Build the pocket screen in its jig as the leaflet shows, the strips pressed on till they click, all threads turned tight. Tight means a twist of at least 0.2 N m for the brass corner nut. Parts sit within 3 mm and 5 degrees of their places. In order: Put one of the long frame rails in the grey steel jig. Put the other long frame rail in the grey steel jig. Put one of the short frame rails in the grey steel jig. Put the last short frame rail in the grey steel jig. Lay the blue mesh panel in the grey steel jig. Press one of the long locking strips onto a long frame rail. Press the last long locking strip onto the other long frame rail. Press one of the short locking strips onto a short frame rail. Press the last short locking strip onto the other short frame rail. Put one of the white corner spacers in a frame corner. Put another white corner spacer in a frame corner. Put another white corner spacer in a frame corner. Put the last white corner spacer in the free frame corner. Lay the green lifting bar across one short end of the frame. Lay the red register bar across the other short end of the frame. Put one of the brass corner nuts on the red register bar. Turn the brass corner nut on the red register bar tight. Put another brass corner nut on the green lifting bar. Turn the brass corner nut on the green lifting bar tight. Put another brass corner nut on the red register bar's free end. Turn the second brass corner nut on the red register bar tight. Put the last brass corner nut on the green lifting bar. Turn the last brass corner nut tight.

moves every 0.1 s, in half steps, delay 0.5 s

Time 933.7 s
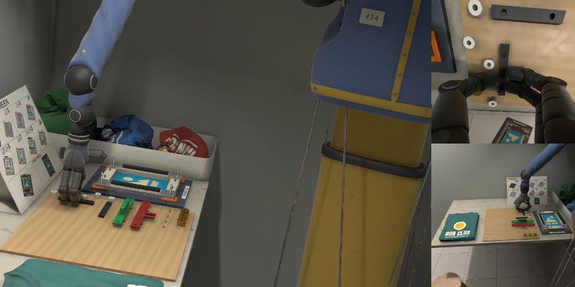C516 R423692718500600500493500400009t500483659i515514660m485514660e446523787

R507438522500482500500
R517434541500464498500
R525440571500442498500
R532456590500424500500e520438555
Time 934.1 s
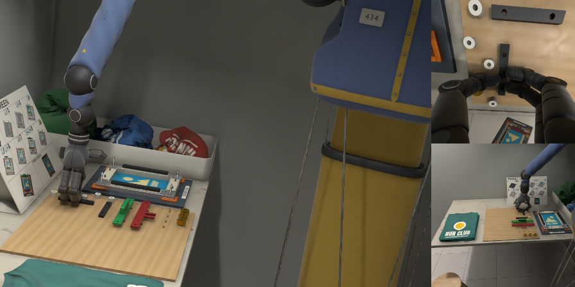C516 R424691718500600500493500400008t500483659i515514660m485514660e446522787

R535474600500414500500e521446549
R537486604500410498500e521450543
R535492608500410498500e518448533
R535498602500412498500e516456525
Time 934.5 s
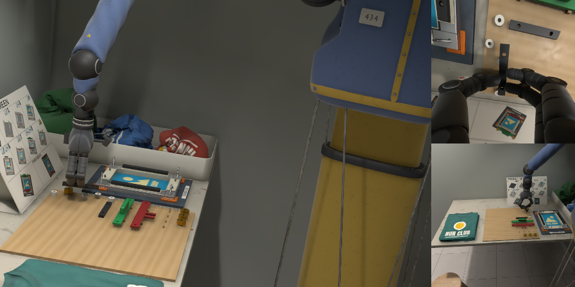C516 R426679727500600500518500402008t500483659i515514660m485514660e448510795

R535498598500416500500
R534502590500422500500
R527510574498434500500
R522520559498450500500
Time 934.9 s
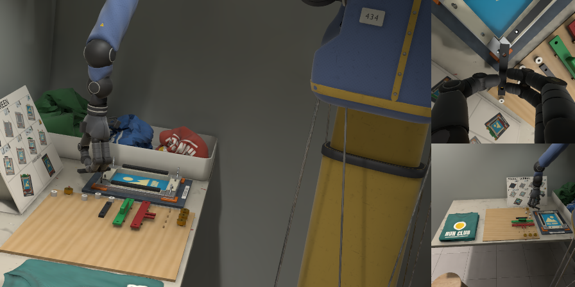C516 R433676747500600500572500430008t500483659i515514660m485514660e453498804

R512528535500470500500
R507528516
R504518502500498500500
R502504500500500500500
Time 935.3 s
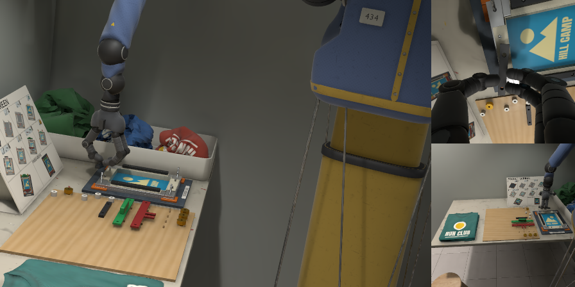C516 R439677765500600500598500479008t500483659i515514660m485514660e455490807

hold
hold
R502498500
R500500500
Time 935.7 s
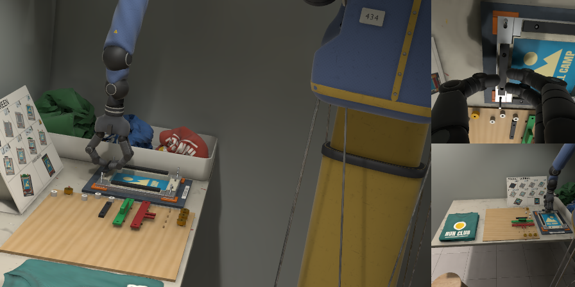C516 R441683770500600500600500493008t500483659i515514660m485514660e454493806

R500504500502500500500
R502506500
R502508498
R502510500
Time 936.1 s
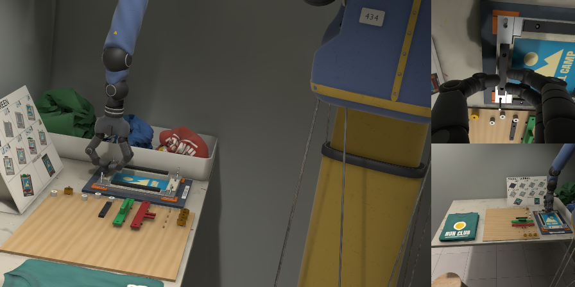C516 R441683770500600500600500493008t500483659i515514660m485514660e454493806

R502510500
R504508502
hold
R502496500
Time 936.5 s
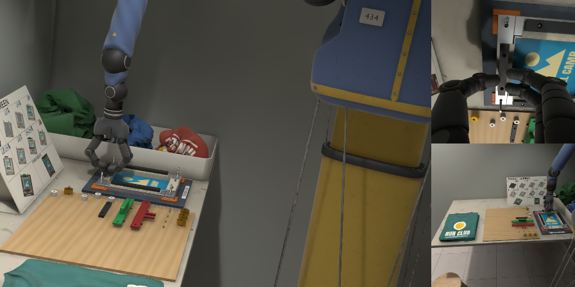C516 R440684770500600501600500493008t500483659i515514660m485514660e453495805

hold
R502498502
R502498502
hold
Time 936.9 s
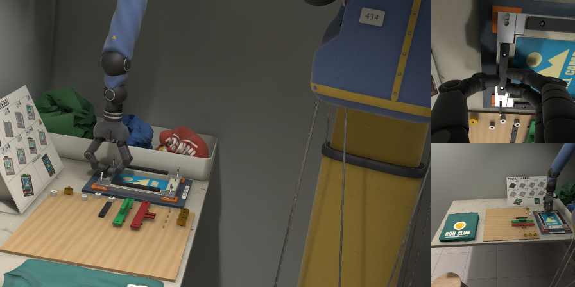C516 R440686770500600501600500493008t500483659i515514660m485514660e453496804

hold
R502504502t500509494i500492496m500493496
R502510502t500513492i500489495m500490495
R502512502i500489494m500489495
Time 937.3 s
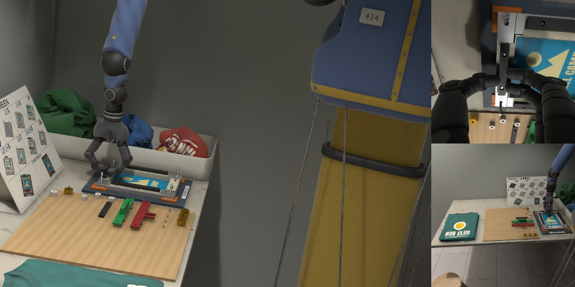C516 R440686770500600501600500493008t500483659i515514660m485514660e453496804

R502516502
R502518502m500489495
R502518502
hold
R502514502
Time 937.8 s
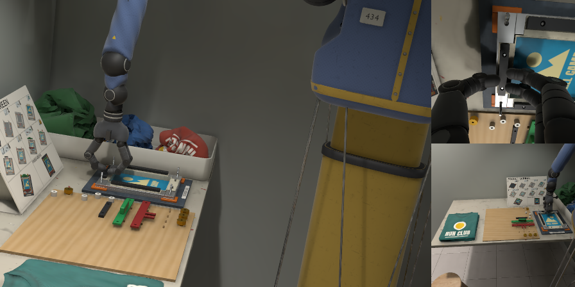C516 R440686770500600501600500493009t500483658i515515660m485515660e453496804

R502506502
R502498502t500510495i500491497m500491497
R502496502t500503498i500497499m500497499
R504494502t500499500i500501500m500501500
R504494500t500497499i500502499m500502499
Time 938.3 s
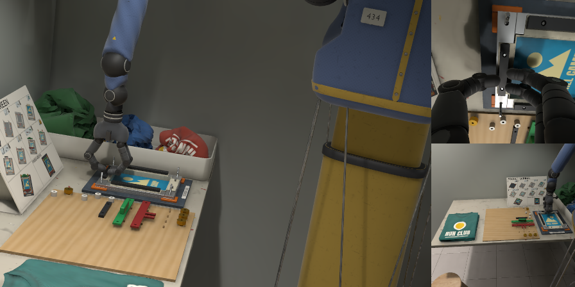C516 R440687770500600501600500493009t500483658i515515659m485515659e453497804

R504494500t500496500i500504500m500504500
Ri500504500m500504500
hold
R502494500t500499500i500502500
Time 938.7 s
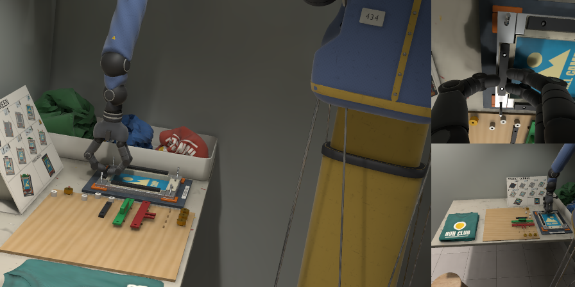C516 R440686770500600501600500493009t500483658i515515660m485515660e453496804

R502478500500502500500m500501500
R504460494500506500500
R506454470497520490500m500501501
R508460443495538478500t500496501i500504501m500505501
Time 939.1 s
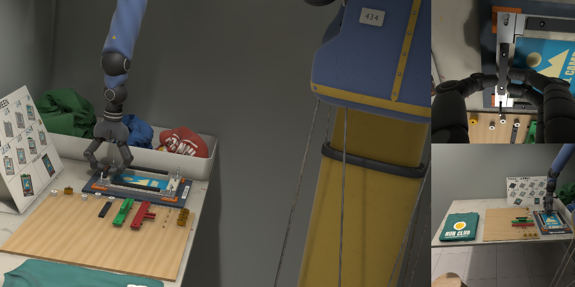C516 R440686770500600501600500493016t500480658i515518660m485518659e453496804

R508472413490558475500t500489501i500511500m500511500
R511484391488572475500m500510500
R516494379491580483500i500508500
R516496377495584492500
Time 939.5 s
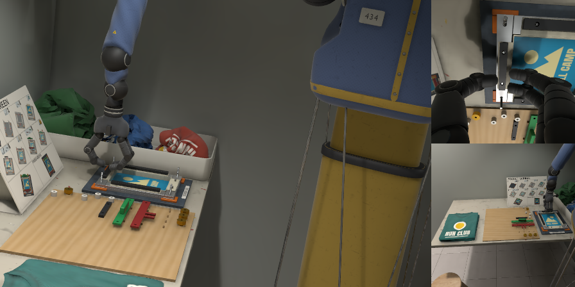C516 R441680767503600500599497486018t500479658i515519660m485519660e454491806

R520498374498584498500
R522496376498584500500
R520498378498582500500
R520500384498578500500
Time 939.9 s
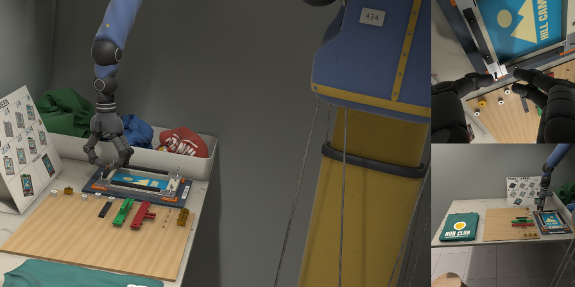C516 R443676747516598489580481443038t500469659i515529660m485529660e454495805

R516506401498566500500
R515514423500554500500
R509524451500534502500
R506526476500516502500
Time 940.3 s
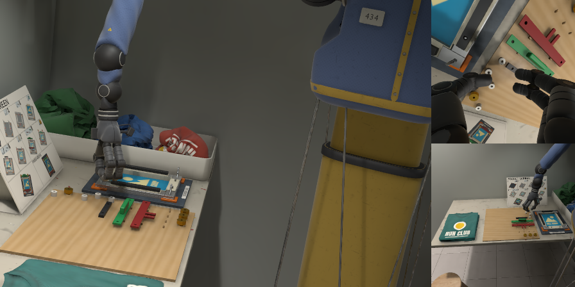C516 R446676721507598481533479408040t500468659i515530660m485530660e451503801

R504516494
R504504500498502500500
hold
hold
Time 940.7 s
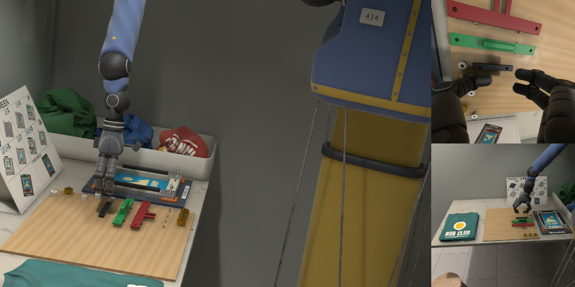C516 R449680704500598480496480402040t500468659i515531660m485530660e448513794

R502512500
R502530500
R502538500500498500500
R502532502
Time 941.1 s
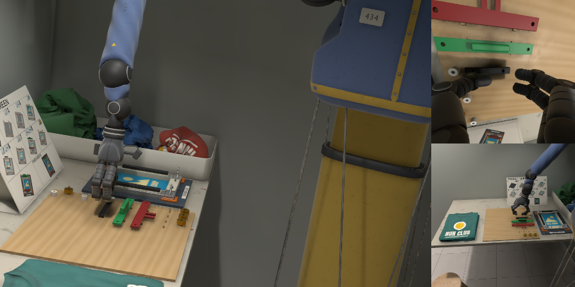C516 R449682703499598479493479402040t500468659i515531660m485530660e447515792

R504516502
R502502502
R496498500
R486498499
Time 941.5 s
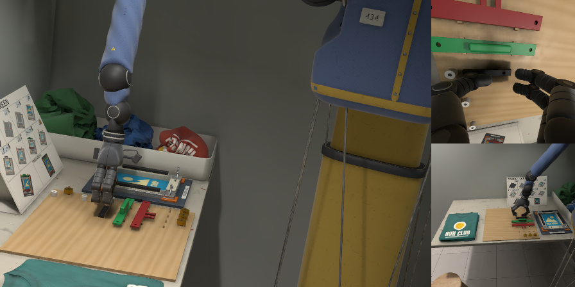C516 R449688702499598479493479402040t500468659i515531660m485530660e447518790

R472498496t500499500
R466498496
R468498496
R478496497
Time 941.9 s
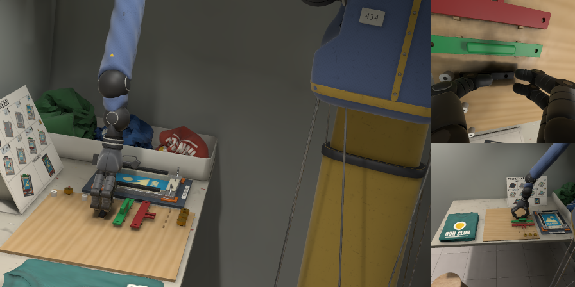C516 R448690703499598479494479402039t500469658i515531660m485530660e447520789

R490492499500500502500t500499501
R498488502t500504501i500496500m500496500
R502478502t500505500i500495500m500495500
R502470502t500505500i500495500m500495500
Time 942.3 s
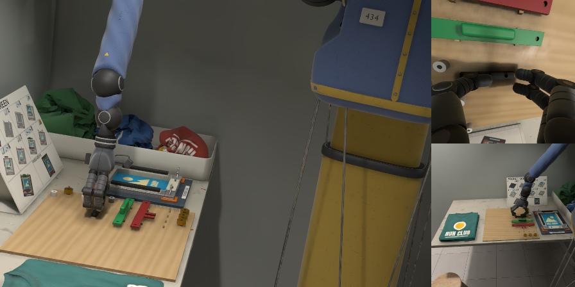C516 R442690702499598479494479402039t500468658i515531660m485530660e446520789

R502468502t500504500i500495500m500495500
R504472502m500497500
R502482500t500502500
Rt500501498i500498499m500498499
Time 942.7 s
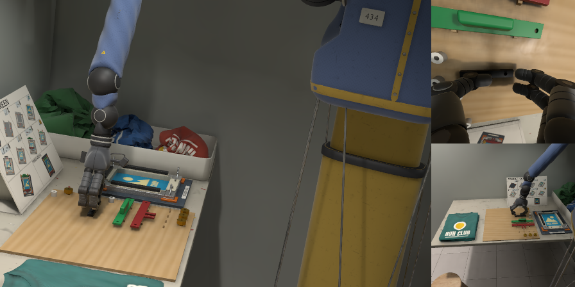C516 R440688702499598479494479402034t500471659i515528660m485528660e447519789

Rt500501499i500499500m500499500
Rt500502499i500498499m500498499
R504494500t500499500i500500501m500500501
R504484502500496500500t500500501
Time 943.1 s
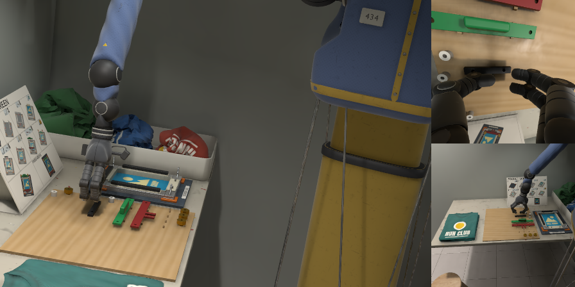C516 R440683702498598479494479402026t500474659i515523660m485523660e447516791

R502472504502488500500m500501501
R502474504510468501500
R504486506520446503500
R507494508526426506500
R507496510527412508500
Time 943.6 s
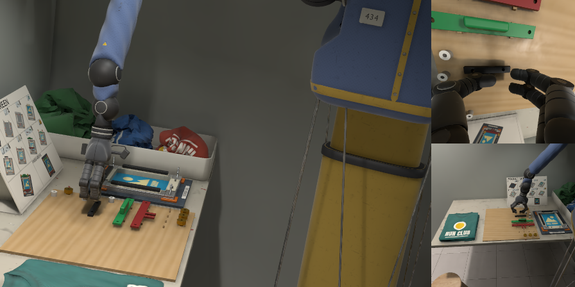C516 R440683701499598479494479402024t500475658i515522660m485522660e447515792

R507496512519404509500
R507498514510404505500
R509500517504406502500
R507504516502410502500
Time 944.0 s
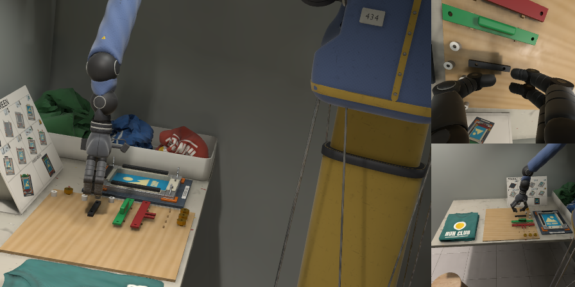C516 R440679703502599488522488403025t500475659i515523660m485523660e446517789

R505508514500424502500
R507512510500438500500
R505520508500458500500
R504524506500476500500
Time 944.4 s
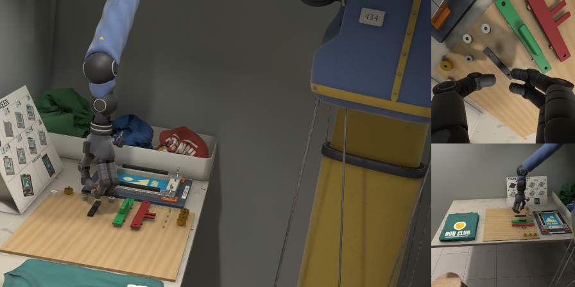C516 R441679706500600499578499437025t500475659i515523660m485523660e446520787

R502516504500490500500
hold
hold
hold
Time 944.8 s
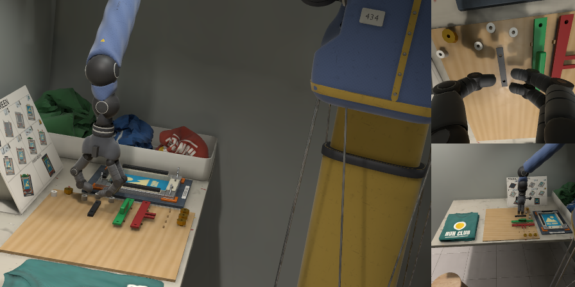C516 R442682708500600500599500485025t500475659i515523660m485523660e446521787

R504496500
hold
hold
R504498500
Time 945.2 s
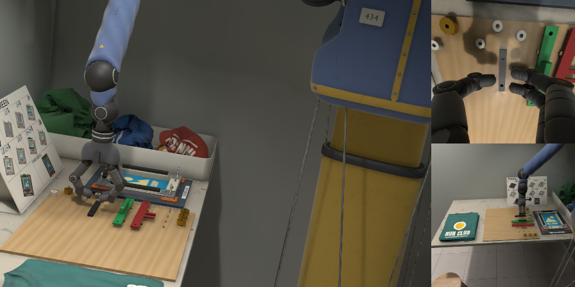C516 R442685708500600500600500492025t500475659i515523660m485523660e446522786

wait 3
R502510502500496500500
R500524502500492500500
R500534502
R502530502
R502518502
hold
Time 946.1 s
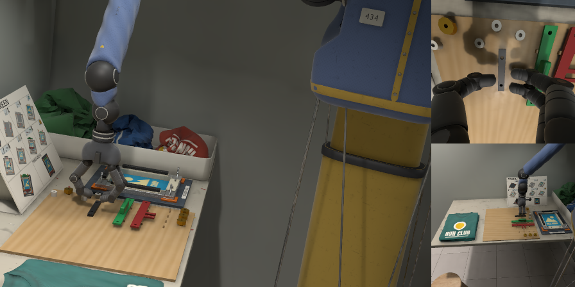C516 R442685708500600500600500492025t500475659i515523660m485523660e446522786

hold
R504496500t500505500i500495500m500495500
hold
Rt500505500i500494500m500495500
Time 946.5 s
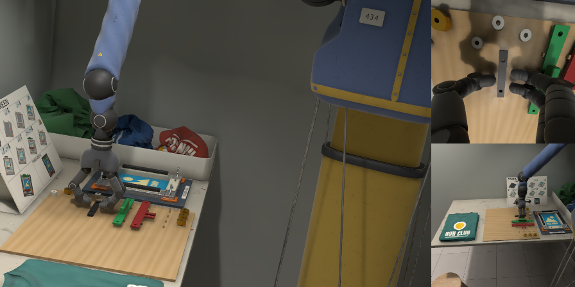C516 R442692708501600500600499495025t500475659i515523660m485523660e445526783

Rt500504500i500494500m500495500
Ri500494500m500495500
Rt500503500i500494500m500495500
Rt500504500i500494500m500494500
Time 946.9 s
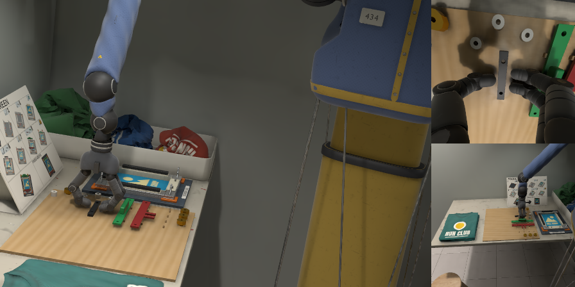C516 R442692708500600500600500495021t500477659i515521661m485521660e445526783

Rt500499499i500500499m500494499
Rt500502498i500497498m500498498
Rt500503497
Rt500506497i500496498m500498498
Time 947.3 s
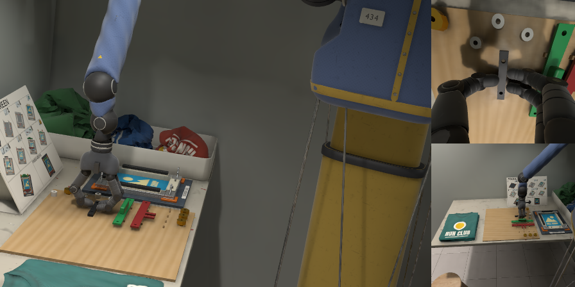C516 R442692708500600500600500495010t500482659i515514661m485515660e445526783

hold
Rm500497499
Rt500506497i500495498m500496498
hold
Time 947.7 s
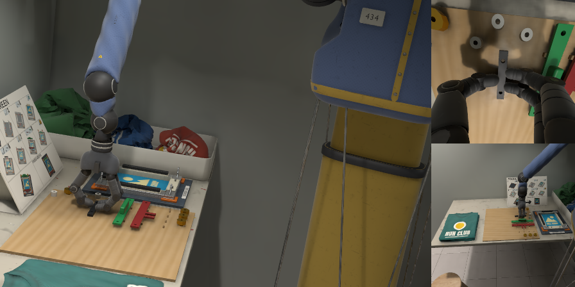C516 R442692708500600500600500495009t500481659i515513660m485512660e445526783

Rt500507496i500494497m500495498
hold
hold
R502498502t500509496i500493497
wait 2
R502476504
R507454508
R520436523
R541434541
R561442568
R578458585
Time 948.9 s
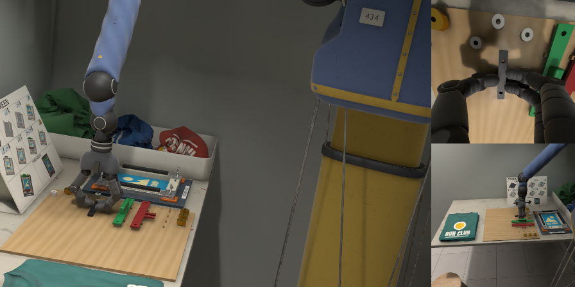C516 R442692708500600500600500495008t500482659i515513661m485513661e446526784

R586476595500502500500
R587488597
R589496598
R589498598
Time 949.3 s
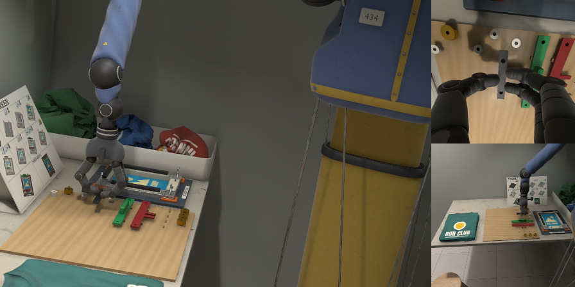C516 R447680714500600500600500495008t500482659i515513661m485513661e447514792

R589498598e514464525
R587496597
R584498593
R580502591500502498500
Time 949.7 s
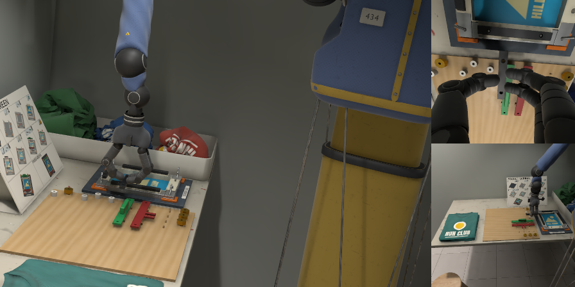C516 R464676734499600500600501494008t500482659i515513661m485513661e450502800

R567512574
R552522557
R532530534
R515530515
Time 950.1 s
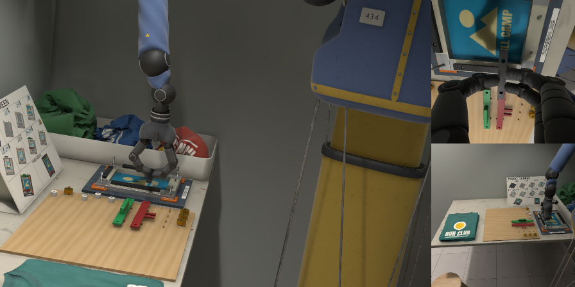C516 R482676753499600500600501494008t500482659i515513661m485513661e453495804

R506520502
hold
hold
hold
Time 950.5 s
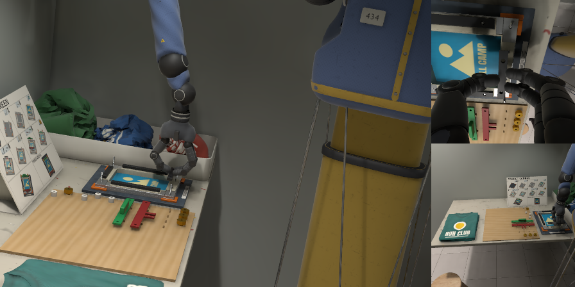C516 R495679768500600500600500493008t500482659i515513661m485513661e452497803

hold
R502500502500502500500
R502504502
R502508502
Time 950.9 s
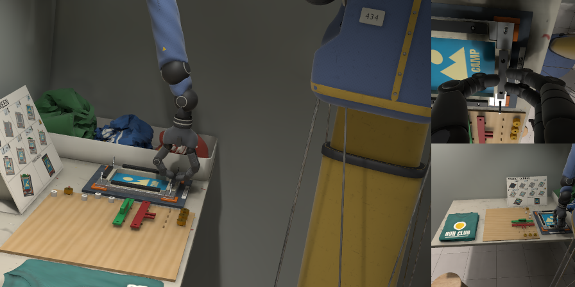C516 R496683769500600500600500493008t500482659i515513661m485513661e452500802

R502508500
R504510500
R504510500500500502500
R504506500
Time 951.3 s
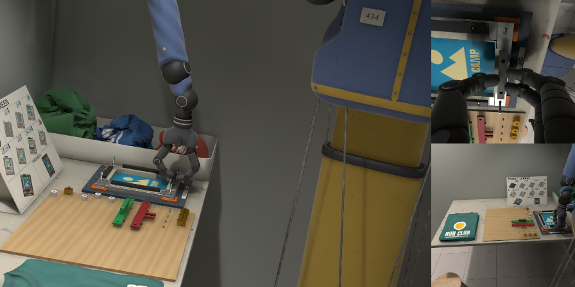C516 R496683769500600500600500493008t500482659i515513661m485513661e451500802

R502498500500500500500
hold
R502498502
Rt500508495i500492495m500494497
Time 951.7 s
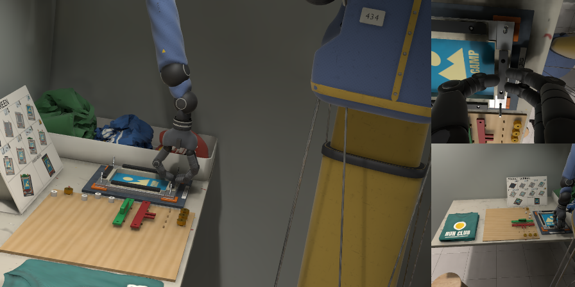C516 R496686769500600500600500492008t500482659i515513661m485513661e451503801

hold
R502498500
hold
R502502500t500512492i500488493m500491495
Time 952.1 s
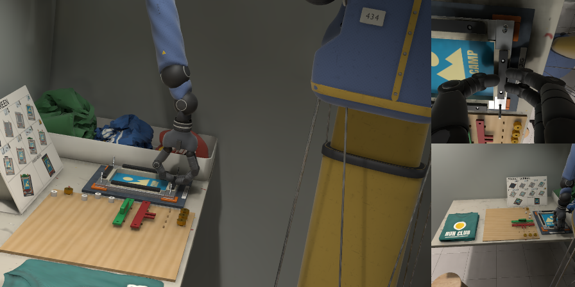C516 R496686769500600500600500492008t500482659i515513661m485513661e451503801

R502506500t500514491m500489494
R502512500i500487493
R502516500
R502518500i500488494
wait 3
R500508502
R500500502t500513493i500489495m500490495
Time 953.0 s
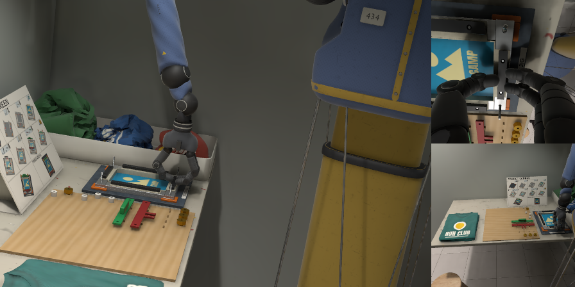C516 R496687769500600500600500492009t500481658i515513660m485513660e451504801

R502496502t500506497i500495498m500495498
R502494502t500499500i500500499m500500499
Rt500498500i500502500m500502500
R502494500t500496499i500503499m500503499
Rt500495500i500504500m500505500
Rt500498500i500506500m500506500
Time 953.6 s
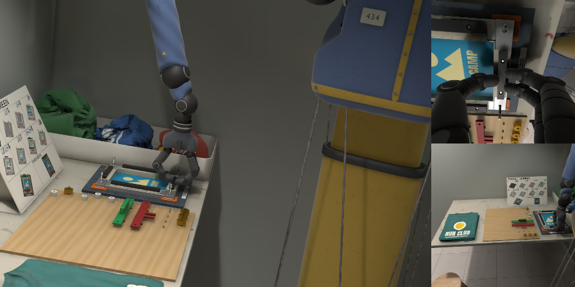C516 R496686769500600500600500492008t500482659i515513660m485513660e451503801

hold
Rt500501500
hold
hold
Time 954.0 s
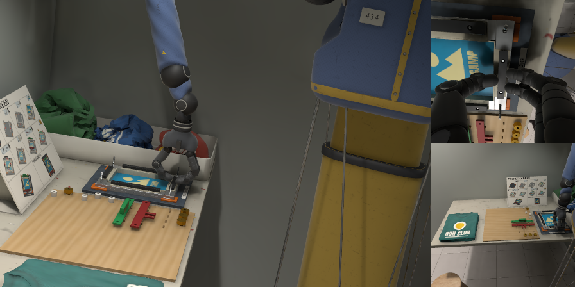C516 R496686769500600500600500492014t500478658i515515659m485515659e451503801

R502498500
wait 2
R500480498
R494462494500496500500
R474458476500482496500
R451468453500466494500t500497500i500504500m500504500
R427482431501450492500
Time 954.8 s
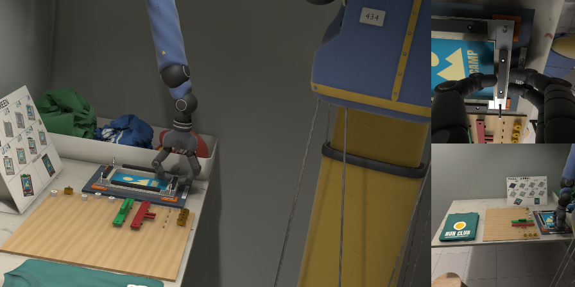C516 R496686769500600500600500492019t500478658i515520660m485520660e451503801

R408490416503440492500
R402496408504436494500
R400498404502434498500
R404500406500434500500
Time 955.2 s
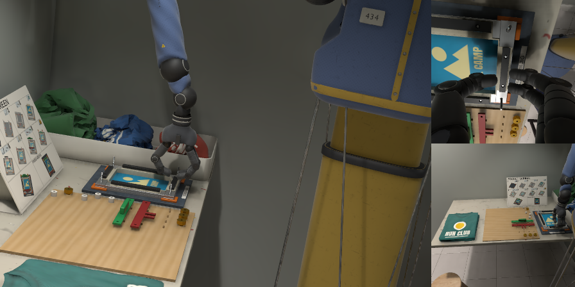C516 R492680765502600500600498501019t500478658i515520660m485520660e452495803

R408502410500436500500
R421512423500444502500
R436522438500456502500
R461530460500472502500
